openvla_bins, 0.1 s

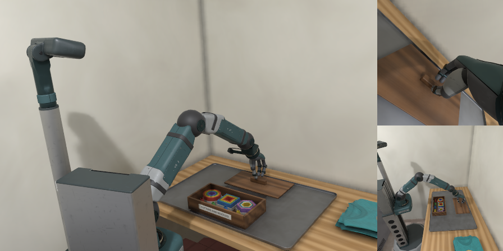R 320 229 1652, 10 96 27, 65 -27 71, 19, tips 16 30 124, 21 63 125, 4 66 125. Camera 780, -8 -95 -29

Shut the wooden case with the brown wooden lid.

128 128 128 128 128 128 57 128 128 128 128 128 128 128 128 128
